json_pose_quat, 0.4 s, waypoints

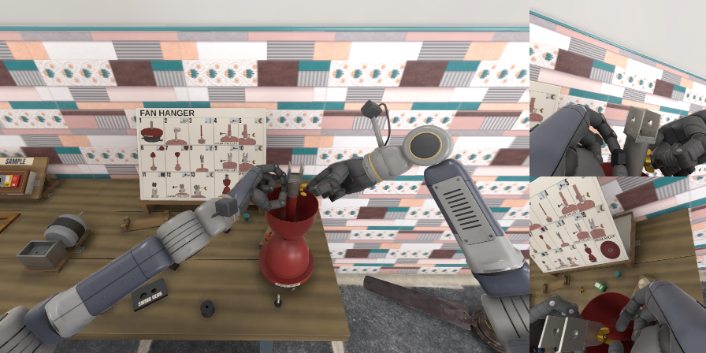R 527 -91 1040, -27 84 -46, 86 0 -51, 4, tips 17 33 106, 18 59 108, 7 45 64, -10 43 58, -22 41 52. L 537 -48 1042, 26 -88 -40, -87 -3 -50, 5, tips 17 -32 106, 20 -59 108, 6 -45 63, -10 -43 56, -22 -42 51. Base. Head 0 36. Camera 122 0 1379, 81 0 -59, 0 -100 0
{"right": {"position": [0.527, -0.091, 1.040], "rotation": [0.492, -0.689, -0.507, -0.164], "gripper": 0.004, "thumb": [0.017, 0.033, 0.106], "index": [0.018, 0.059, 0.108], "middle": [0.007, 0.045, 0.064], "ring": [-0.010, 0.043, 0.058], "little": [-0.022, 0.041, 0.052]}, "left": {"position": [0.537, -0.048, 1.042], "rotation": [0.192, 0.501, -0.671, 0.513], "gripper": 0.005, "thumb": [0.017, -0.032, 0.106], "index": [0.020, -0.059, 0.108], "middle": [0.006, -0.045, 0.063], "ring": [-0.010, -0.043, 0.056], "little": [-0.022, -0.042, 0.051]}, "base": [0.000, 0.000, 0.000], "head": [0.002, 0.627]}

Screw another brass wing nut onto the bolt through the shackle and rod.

{"right": {"position": [0.533, -0.098, 1.039], "rotation": [0.253, -0.537, -0.681, -0.429], "gripper": 0.006, "thumb": [0.018, 0.032, 0.106], "index": [0.017, 0.061, 0.108], "middle": [0.007, 0.044, 0.073], "ring": [-0.010, 0.040, 0.063], "little": [-0.021, 0.039, 0.057]}, "left": {"position": [0.531, -0.048, 1.039], "rotation": [0.418, 0.646, -0.557, 0.313], "gripper": 0.000, "thumb": [0.018, -0.046, 0.100], "index": [0.021, -0.043, 0.098], "middle": [0.006, -0.045, 0.062]}}
